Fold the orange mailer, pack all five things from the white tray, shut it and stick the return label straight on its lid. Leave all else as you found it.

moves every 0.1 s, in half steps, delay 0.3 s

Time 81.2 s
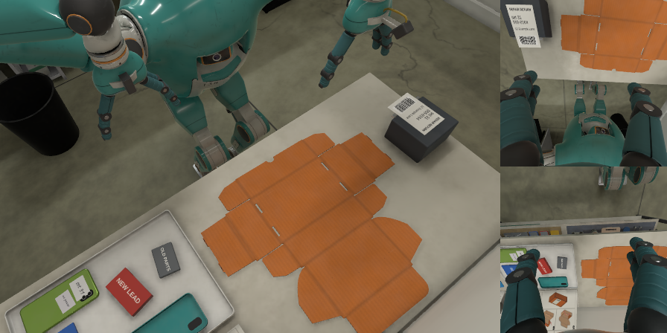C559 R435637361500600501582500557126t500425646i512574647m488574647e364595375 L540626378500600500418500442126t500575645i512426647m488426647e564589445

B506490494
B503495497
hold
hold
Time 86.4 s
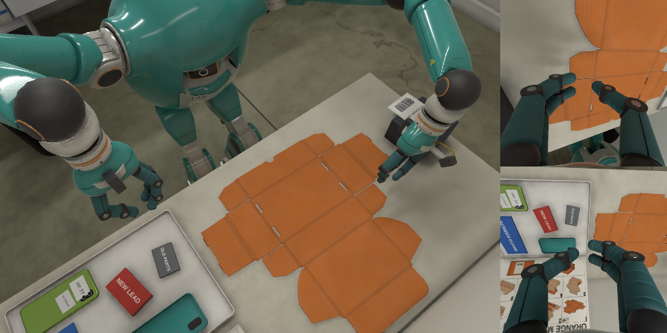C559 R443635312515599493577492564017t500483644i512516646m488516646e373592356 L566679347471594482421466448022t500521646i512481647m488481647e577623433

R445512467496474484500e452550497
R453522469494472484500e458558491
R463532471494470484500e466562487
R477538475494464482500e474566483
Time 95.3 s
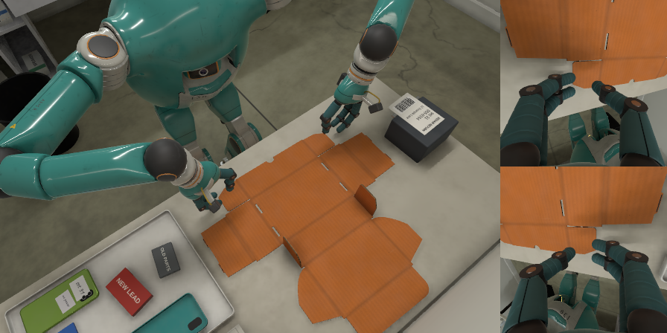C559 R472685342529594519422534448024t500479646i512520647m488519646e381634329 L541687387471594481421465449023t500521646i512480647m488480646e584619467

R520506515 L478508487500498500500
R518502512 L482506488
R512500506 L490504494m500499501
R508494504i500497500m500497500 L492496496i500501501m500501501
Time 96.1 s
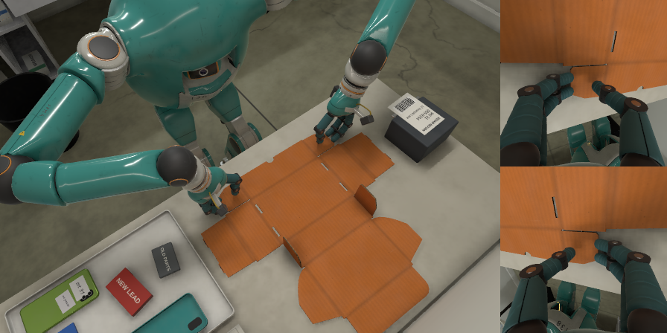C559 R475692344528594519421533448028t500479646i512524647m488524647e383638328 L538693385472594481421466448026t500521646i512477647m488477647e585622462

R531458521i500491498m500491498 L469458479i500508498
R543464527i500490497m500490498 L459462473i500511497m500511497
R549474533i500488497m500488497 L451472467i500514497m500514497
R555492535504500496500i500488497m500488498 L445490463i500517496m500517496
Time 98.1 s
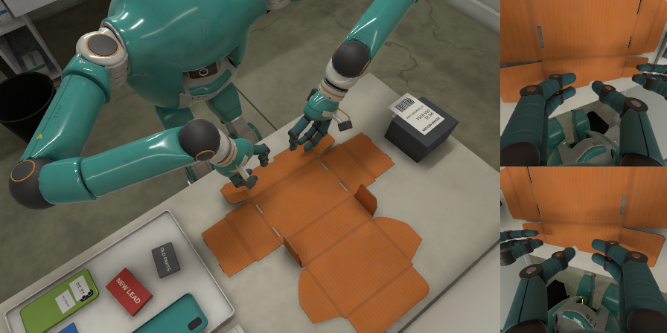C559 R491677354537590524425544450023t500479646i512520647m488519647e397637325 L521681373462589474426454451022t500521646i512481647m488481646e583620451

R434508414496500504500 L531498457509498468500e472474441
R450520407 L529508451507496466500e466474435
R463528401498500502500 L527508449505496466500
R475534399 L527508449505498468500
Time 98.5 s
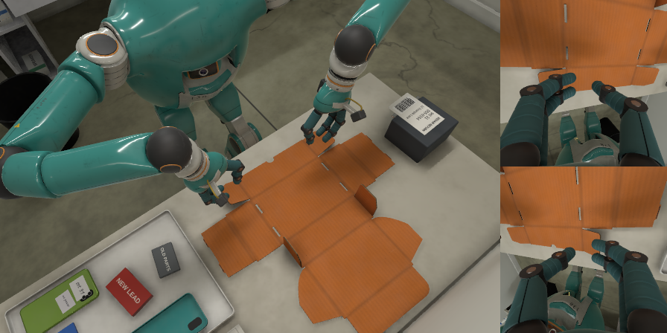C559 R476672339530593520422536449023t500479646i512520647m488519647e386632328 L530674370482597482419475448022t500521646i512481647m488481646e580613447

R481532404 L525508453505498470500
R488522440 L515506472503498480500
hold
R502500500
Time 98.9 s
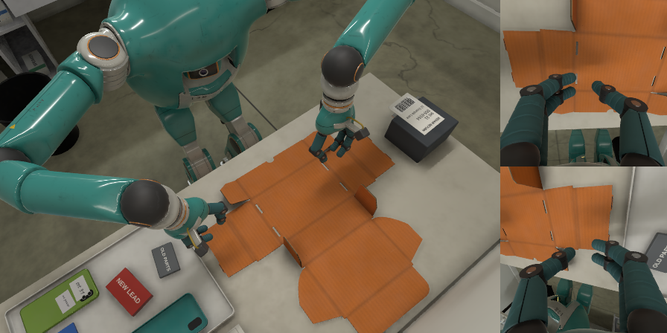C559 R468679315529594520422535448023t500479646i512520647m488519647e381635329 L537676358509599487416500445022t500521646i512481647m488481646e570609430

hold
R502500506 L502502506500500502500
R509498540 L507510536498502516500
R516496578e490488504 L512518572495502528500
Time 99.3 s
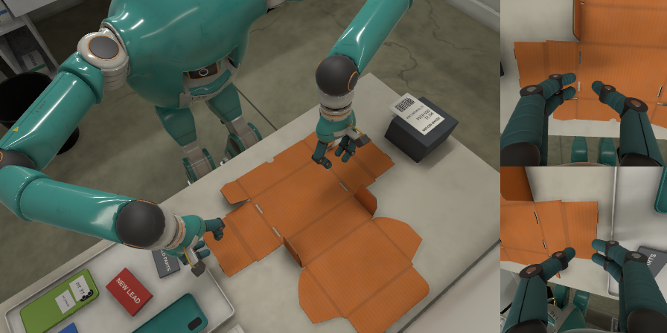C559 R468680312529594519422535448023t500479646i512520647m488519647e382635329 L538676357513598487417503445022t500521646i512481647m488481646e569608428

R519496596e494484502 L516520590493502534500
R519498596 L514520590493504536500
R518504592 L514524588495504536500
R518510582 L512526582497502534500
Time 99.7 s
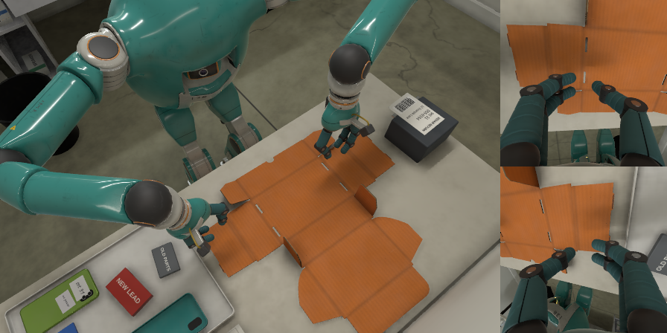C559 R470680323529594519422534448023t500479646i512520647m488519647e381634329 L539679367499599484417490446022t500521646i512481647m488481646e575611438

R515522554502498500500 L505534552499502522500
R513532526 L494540518498502510500e505510520
R516526514 L484530494500500504500
R522510513 L478512485
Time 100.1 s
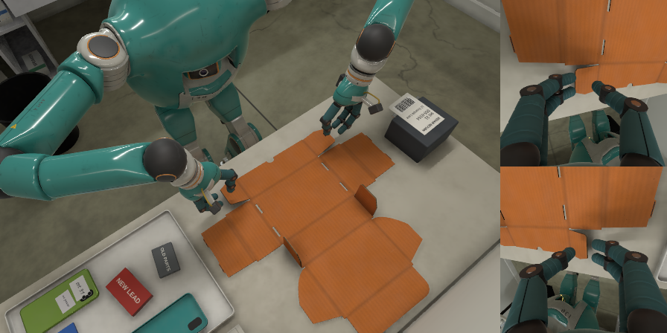C559 R473681342529594518422534448023t500479646i512520647m488519647e381633329 L541684386474595481421468448022t500521646i512481647m488481646e584618463

R522494515 L478492485
R522482515 L478476487
R528482517 L471474481
R535484521i500496499m500496499 L465476477i500506499m500506499
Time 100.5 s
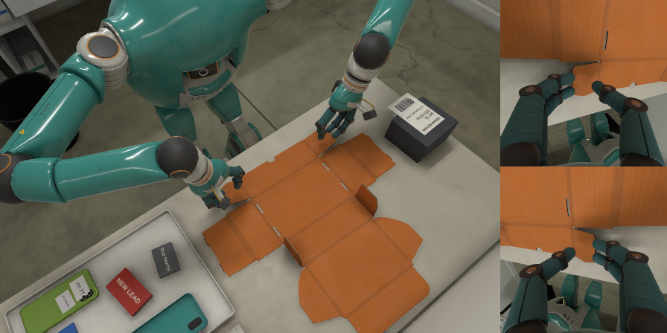C559 R477685345528594519422534448026t500479646i512522647m488522647e385636328 L538689385472594481422466448025t500521646i512478647m488478647e584619464

R541492527i500495499m500495499 L455482469i500507499m500507499
R543500529i500496500 L449492465i500508499m500508499
R528506517m500499501 L461506475i500506500m500507500
hold
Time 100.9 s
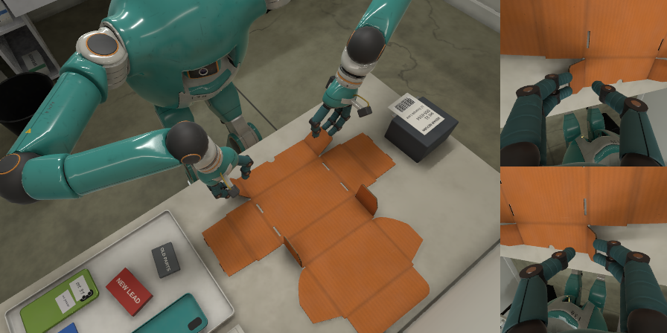C559 R482679349528594518422533448024t500479646i512520646m488520646e391635326 L533682382473594481421466448027t500521646i512477647m488476646e583617459

Rm500501501 Lm500501501
Li500499500
Ri500500501m500501500 Li500497500m500499501
L500500498
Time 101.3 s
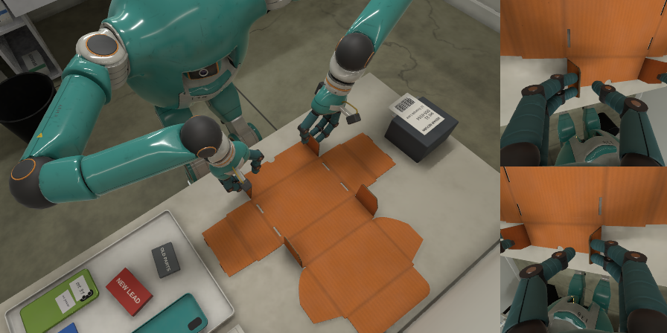C559 R487680352528594519422534448022t500479646i512518646m488518646e398636325 L527682377472594481422466448020t500521646i512484646m488484646e582616452

R510502510502500498500 L488500492498500502500m500499500e496494490
R529508523504500494500i500500499 L467504479496500504500m500498500e491494472
R541518531508500490500i500500499 L455512471494502510500
R541528529512502482500 L457524473488502518500
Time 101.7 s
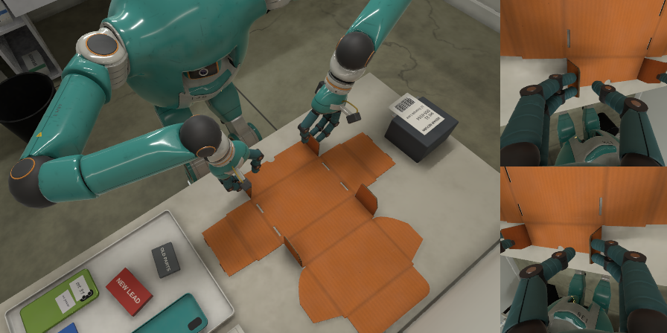C559 R487680352529594519422534448023t500479646i512519647m488519647e398636325 L527682377471594481422465448021t500521646i512481646m488483647e582616452

R533536521515502476500 L467536479483500524500m500500499
R522546515517500472500e468546505 L478546485481500529500
R512540508515500476500e462536505 L488540490485500524500
R504524502508500486500e478524505 L494524496490498514500
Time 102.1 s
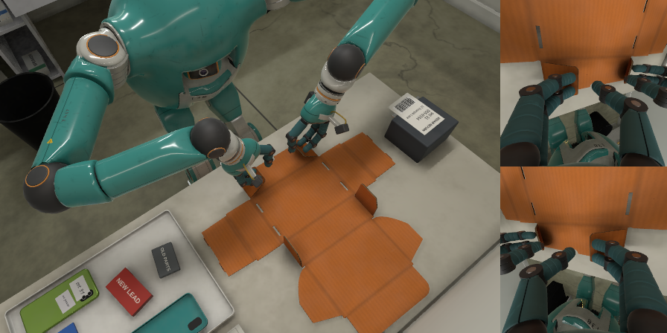C559 R496684358538589525426546451024t500479646i512520647m488520647e402640325 L518685372462589475425454452023t500521646i512481646m488480647e581618447

R492492496498500502500e494494500 L504496504500498498500
R480458489488500518500i500502501m500502501e510458496 L516468512510500484500i500498501
R465428475485500526500 L529440519515500478500m500498501
R451418467485500524500 L539426527515500478500
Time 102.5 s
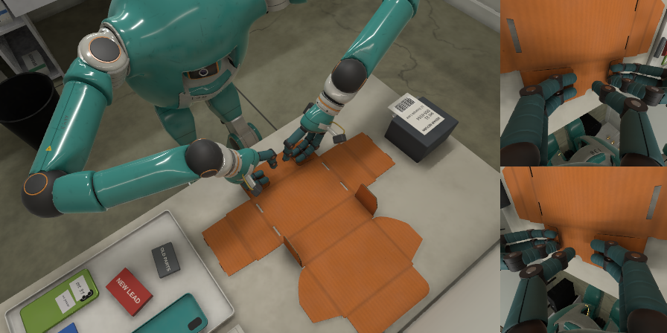C559 R498690360549581532433559455022t500479646i512518646m488518646e396648325 L515691370450580467433440456021t500521646i512482646m488482645e584626450

R441432454487500520500 L543434519513500476500
R432458436490500514500 L544450501513500472500e486460488
R430484422494500510500 L539472479511498470500e479462465
R430502416496500506500 L533490461509496468500
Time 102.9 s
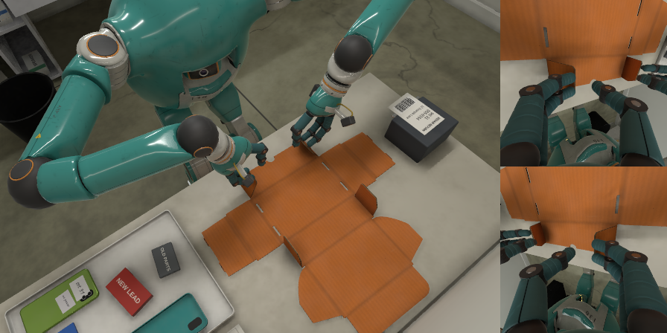C559 R489676354535591523424542450023t500479646i512520647m488519647e397637325 L522679375464590475425456451023t500521646i512481646m488480647e582618452

R440514412498498504500 L529504453507496468500
R455526403 L527508451507498468500
R471532399498500502500 L529508451507498468500
R479534397 L527508449505498468500
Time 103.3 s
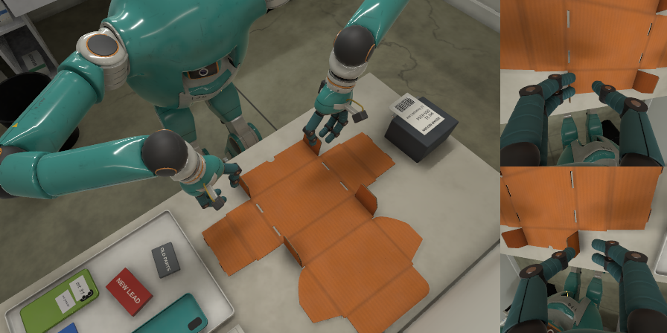C559 R474673337530594519422535448024t500479646i512520647m488519647e385632328 L531674369486597482418478447023t500521646i512481646m488480647e578611446

R486528420 L519508461503498474500
R493514464 L510504482
R498502494
hold
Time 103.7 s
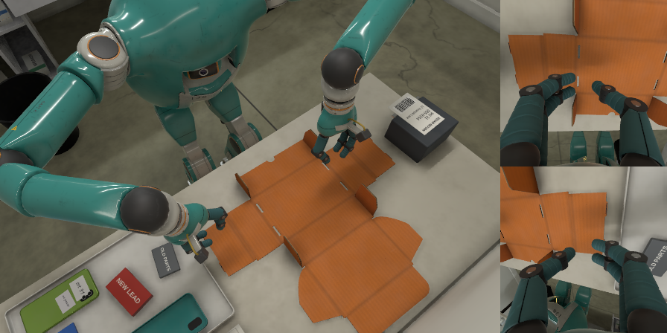C559 R468679315529594519422535448024t500479646i512520647m488519647e381635329 L537676359509599487416500445023t500521646i512481646m488480647e572609432

hold
Lt500504501i500496501m500496501
Lt500525504i500475504m500475504
Lt500553498i500451501m500451501
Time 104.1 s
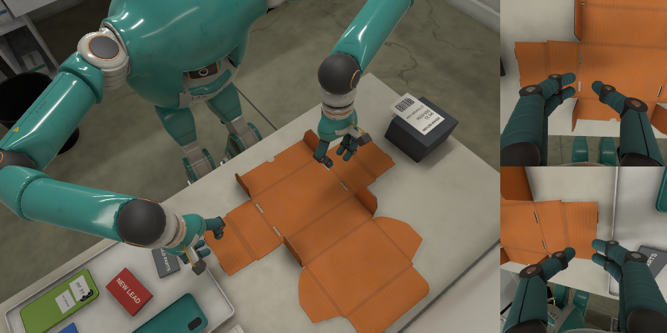C559 R468680313529594519422534448024t500479646i512520647m488520647e382636329 L538676358512598487417503445023t500521646i512481646m488480647e570608429

Lt500569484i500436489m500436489
Lt500553481i500441479m500441479
Lt500534481i500460480m500461480
Lt500516488i500479486m500479486
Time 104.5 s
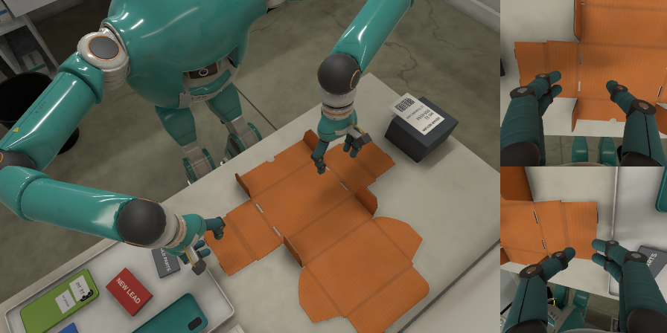C559 R468680313529594519422534448024t500479646i512520647m488520647e382636329 L538676358512598487417503445089t500555649i512449651m488448651e570608429

hold
Lt500503496
Lt500502497
L500524500t500501499
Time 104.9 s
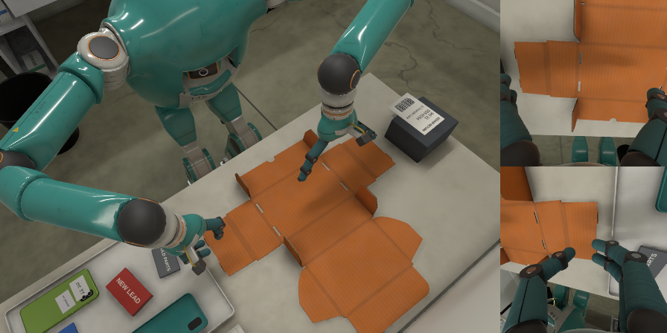C559 R468680313529594519422534448024t500479646i512520647m488520647e382636329 L538676358512598487417503445126t500598630i512400630m488399630e570608429

L502568500i500497498e504526488
L504596500e506538484
L504594498e501538480
L504580500
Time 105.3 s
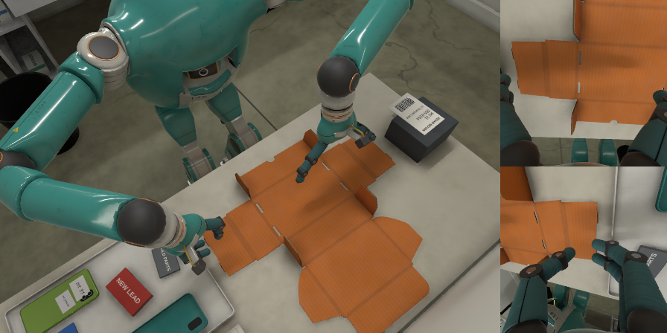C559 R468680313529594519422534448024t500479646i512520647m488520647e382636329 L538683358512598487417503445126t500602626i512400630m488398629e570611428

L502566502
R504500502 L506544504
R508502504e506496498 L514524512
R512506502e508496498 L524522517m500502501
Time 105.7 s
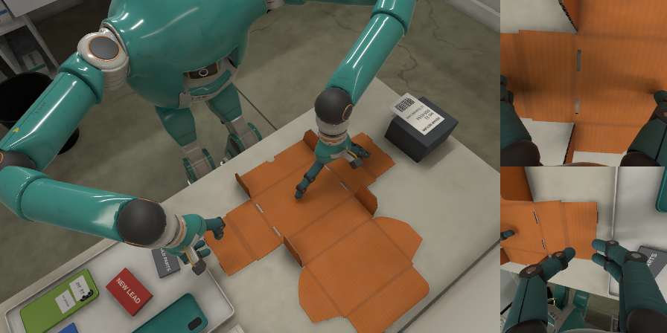C559 R468680313529594519422534448024t500479646i512520647m488520647e382636329 L539700358512598487417502445126t500602625i512397628m488397628e571619425

R514504504 L531522521m500502501
R514502506 L524522517
R510504506 L506524506m500501501
R508504502 L500524500
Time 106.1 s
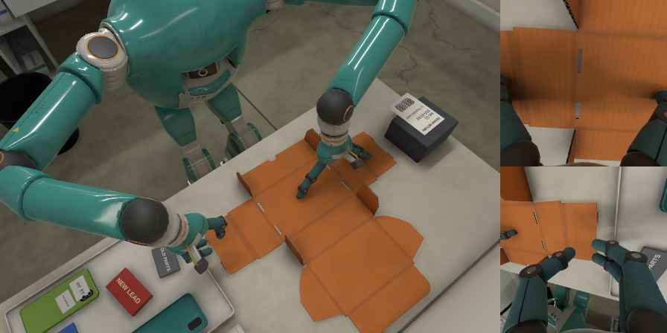C559 R469680313529594519422534448024t500479646i512520647m488520647e383635329 L541700359512598486416502445126t500603625i512397628m488397628e572619426

L500524502t500498501
hold
Lm500503502
L504522504504498498500m500504503
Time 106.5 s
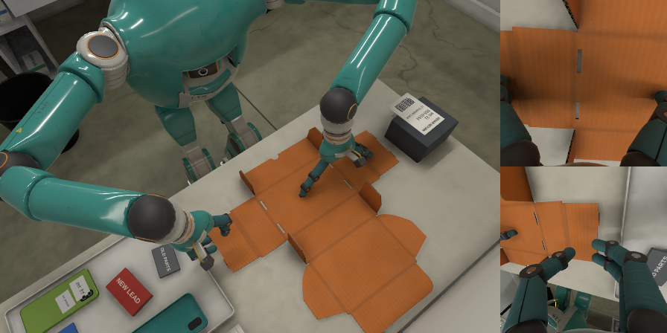C559 R471681315529594519422534448024t500479646i512520647m488520647e384636328 L542700359511598486416502445126t500602625i512397628m488396627e573619428

hold
Lm500504503
Lm500505503
Lm500505504
R504502498
hold
Lm500505504
Lt500500501m500506504
hold
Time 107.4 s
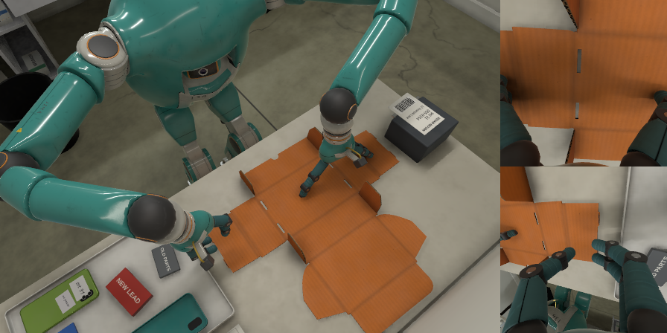C559 R471681315529594519422534448024t500479646i512520647m488520647e384636328 L542700359511598486416502445126t500602625i512397628m488396627e573619428

R502508498
R500536498 Lm500506504
R498564498 Lt500498502
R500560500
R504540502 Lt500497502
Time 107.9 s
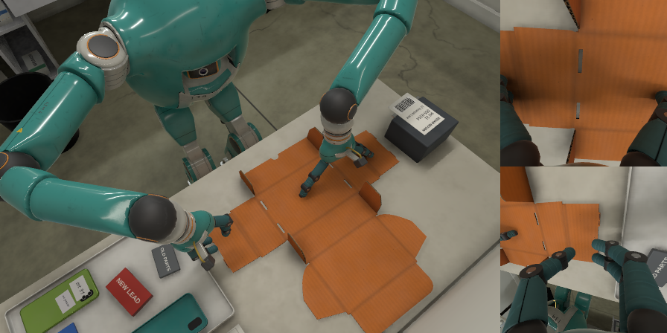C559 R471681314529594518422534448024t500479646i512520647m488520647e384636328 L542700360512598486416502445126t500603625i512397628m488398628e573619427

R518520510 Lm500505503
R530506515 Lt500497502
R524506513 Lt500497502
R518508510 L500524502
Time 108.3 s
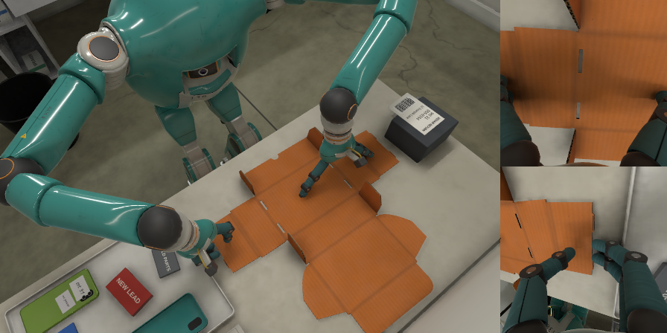C559 R472693315529594519422534448023t500479646i512519647m488519646e384641328 L542700359512598486416502445126t500603625i512397628m488398629e573619427

R514510508504500498500i500493499m500493499
Ri500492499m500492499
Ri500490498m500490499
R514500506i500489498m500489499
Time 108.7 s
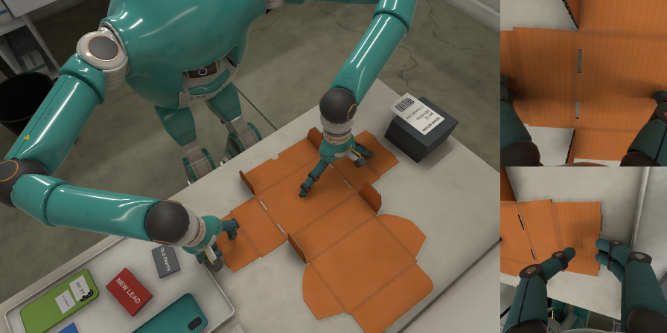C559 R474692316528594517421533448030t500479646i512526648m488526647e386641327 L542700359512598486416502445126t500602625i512397628m488398628e573619427

R514486508i500488498m500488498
R516474508i500487497m500487497
R518466510i500485496m500485496
R524464513i500483496m500483496
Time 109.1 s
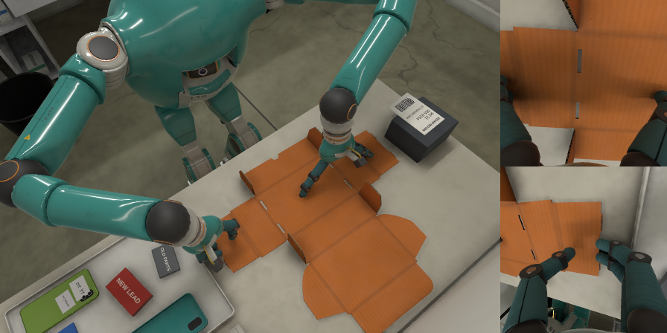C559 R474692316527595518421533449030t500479646i512526648m488526648e386640327 L542700359512598486416502445126t500602625i512397628m488398628e573619428

R530464517i500482495m500482495
R537466521i500481495m500481495
R535474519i500482495m500481495 Lm500505504
R508498502506498494500i500485496m500484496e492494502
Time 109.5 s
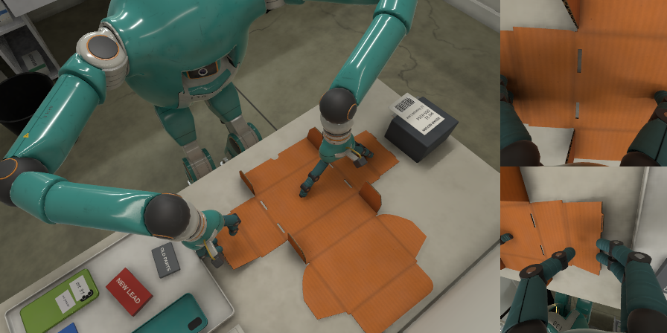C559 R475685317527595518421533449030t500479646i512526648m488526648e388638327 L542700359512598486416502445126t500602625i512397628m488398628e573619428

R471520479506500492500m500492498e462500509 Lt500497502
R453530467506500490500i500499500m500499500
R457530469506500490500i500508503m500508503
R473520481i500512504m500512504 Lt500498502m500507505
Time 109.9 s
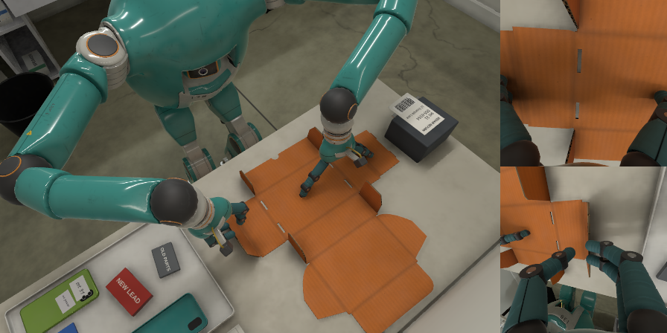C559 R479679319529594519422534448013t500479646i512509643m488509643e390636326 L542700359511598486416502445126t500602625i512397628m488397628e573619428

Ri500511503m500511503
R502502498
Lm500507505
Rm500502500 Lm500507505
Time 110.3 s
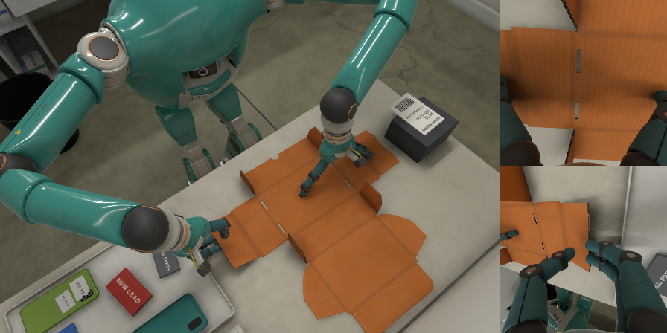C559 R470684314534591522424541450016t500479646i512513645m488512645e381638329 L542700359511598486416502445126t500602625i512397628m488396627e573619428

Ri500501500
R504516500504500494500 Lm500508505
R508542504510500484500
R518540508512500482500
R528512515508500490500 Lt500497503m500507505
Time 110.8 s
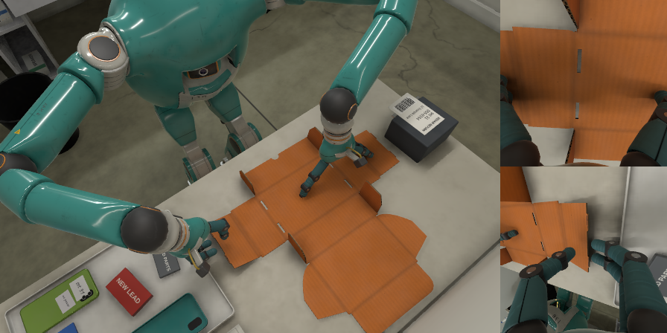C559 R470684314534591522424541450023t500479646i512519647m488519646e381638329 L542700359512598486416502445126t500602625i512397628m488397628e573619428

R535480519
R528456517
R531438519498500500500
R541430527496500496500
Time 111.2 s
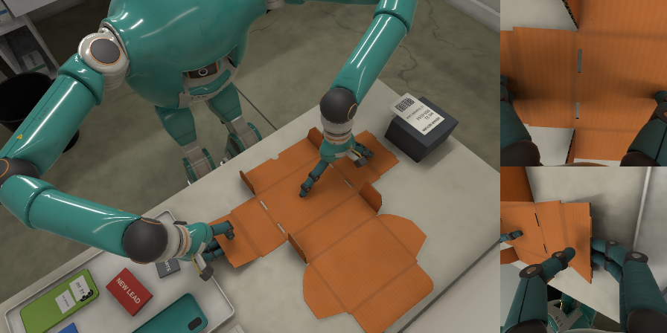C559 R474690316543586528428552453024t500479646i512520647m488520646e380642329 L542700360512598486416502445126t500602625i512397628m488398628e573619428

R553430535494500490500
R561436540492500486500i500499500m500499500e530476493 Lt500496503
R571446546492498484500
R577458550491498480500i500498500
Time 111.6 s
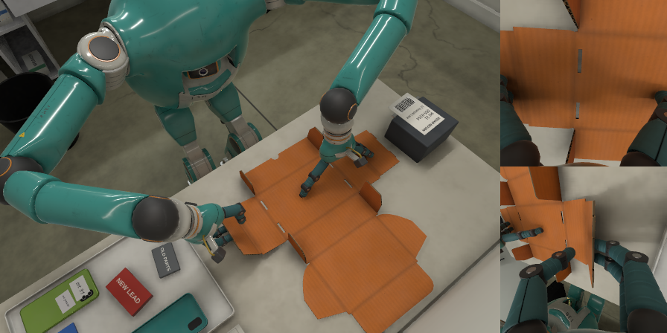C559 R481678322544586527429552452024t500479646i512521647m488520647e385639328 L542700360512598486416502445126t500603625i512397628m488397628e573619428

R551460537488500482500m500498500
R500452508478502493500i500499500
R464462505472504503500 Lt500496503m500508506
R455494527472508511500
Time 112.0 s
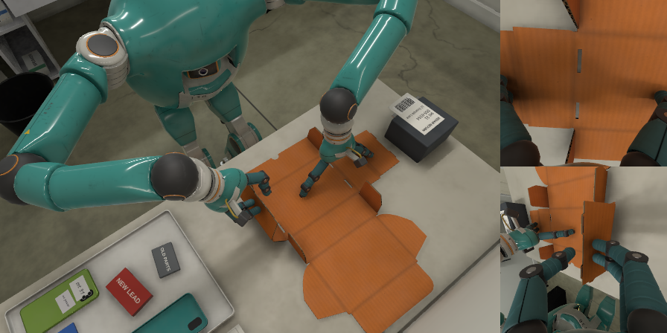C559 R496665332554582521436556448024t500479646i512520647m488521647e392635326 L542700359512598486416502445126t500602625i512397628m488397628e573619428

R457520547474510517500
R461532557476510519500
R468538563477510521500m500501500
R476542567477510521500e546486491 Lm500509506
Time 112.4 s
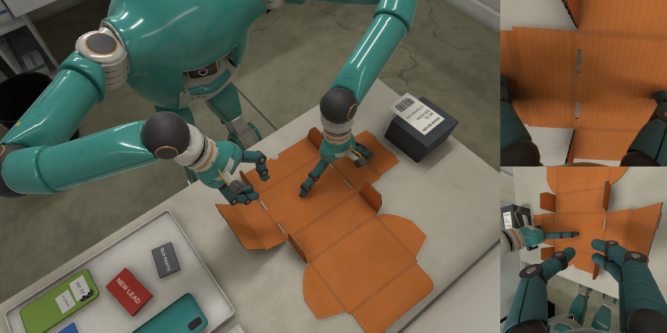C559 R492659336554584504434545440023t500479646i512519647m488519647e388629328 L542700359512598486416502445126t500602625i512397628m488397628e573619428

R486544566478512519500e574488490
R494548568478512519500e602494489
R497538552482508514500 Lm500509506
R501518522492504508500
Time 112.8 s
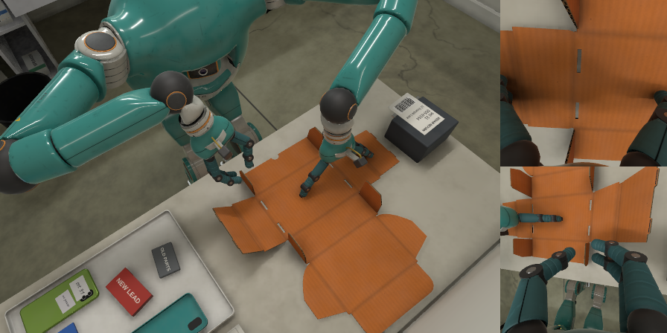C559 R483667349541590483424523439023t500479646i512519647m488519647e392626327 L542700359511598486416502445126t500602625i512397628m488397628e573619428

hold
R500502498 Lm500509506
hold
R504512494t500503499i500498499m500498499
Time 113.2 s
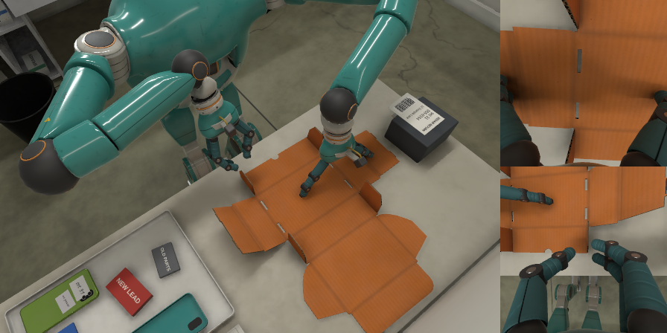C559 R482674359531590469419508442024t500479646i512519647m488520647e409625326 L542700359512598486416502445126t500602625i512397628m488397628e573619427

R508532486t500511496i500492497m500492497
R512544482t500503499i500498499m500498499
R513548480t500510497i500492498m500492498
R510538484t500498502i500500502m500500502
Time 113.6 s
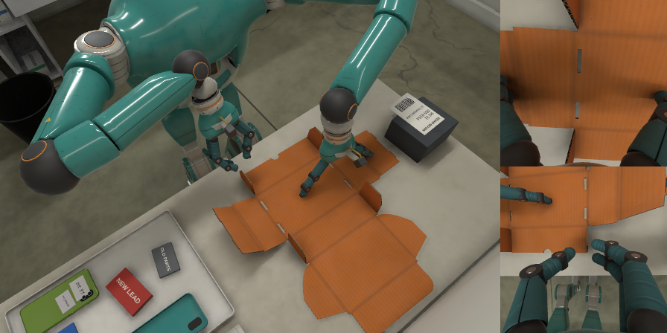C559 R482675359530590470419508442023t500479646i512519647m488520647e409626326 L542700359512598486416502445126t500602625i512397628m488398628e573619428

R504518492t500503500i500498500m500498500
Rt500510496i500492497m500492497
R502502498t500497502i500502501m500501501 Lt500497504m500509507
Rt500495502
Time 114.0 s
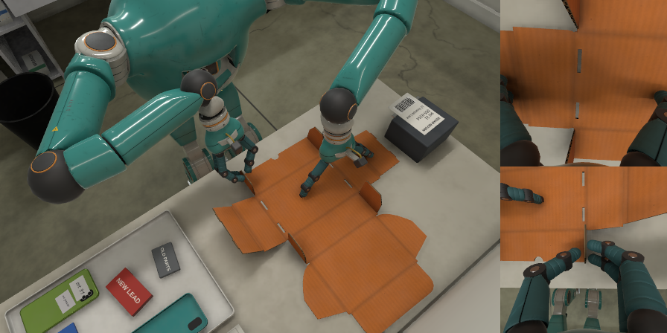C559 R484684355530590470419508442009t500487644i512513646m488514646e409633325 L542700359512598486416502445126t500602625i512397628m488397628e573619428

Rt500491503
Rt500496501
Rt500504500i500495500m500495500
Rt500505500 Lt500495503
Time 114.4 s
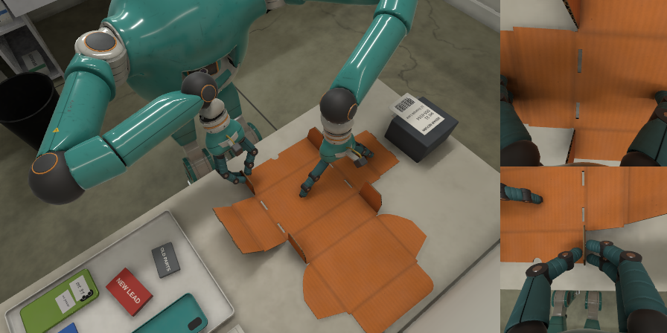C559 R484684355530590470419508442011t500486645i512514646m488514646e409633325 L542700360512598486416502445126t500603625i512397628m488397628e573619428

Rt500505500m500494500 Lm500510507
Rt500505500i500495500m500495500
Rt500505500i500495500m500495500
Rt500505500i500495500m500495500
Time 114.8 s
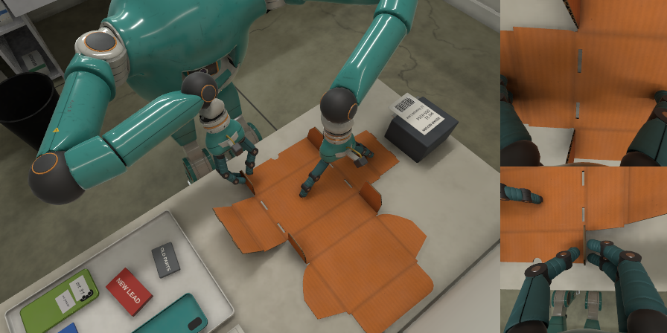C559 R484684355530590470419508442008t500487645i512512647m488512647e409633325 L542700360511598486416502445126t500603626i512397628m488397628e573619428

Rt500502499i500498499m500497499
Rt500506497i500495497m500495497
R506496490t500510494i500492495m500492495
R513488478502500502500i500492496
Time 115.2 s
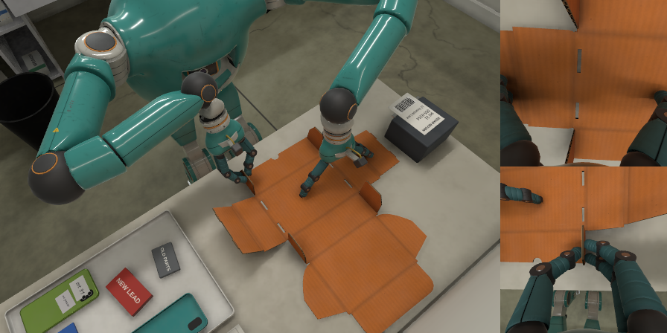C559 R484684355531590470419508442000t500491646i512508648m488507648e409633325 L542700359512598486416502445126t500602625i512397628m488397628e573619428

R521484467504500502500t500511495i500492497m500492497
R525486463504500502500 Lt500496504m500511508
R525490461508500506500
R527496459516500512500e506492500
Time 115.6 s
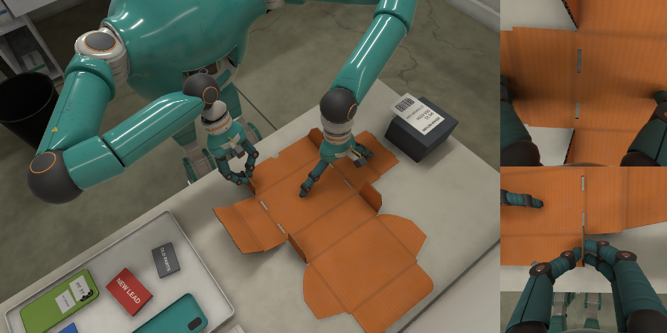C559 R486682352529591472419508442000t500491645i512507646m488506646e408632325 L542700359512598486417502445126t500602625i512397628m488397628e573619427

R525502461522502515500
R521508467526502517500 Lt500495504
R517510472528500517500
R517514472528500517500
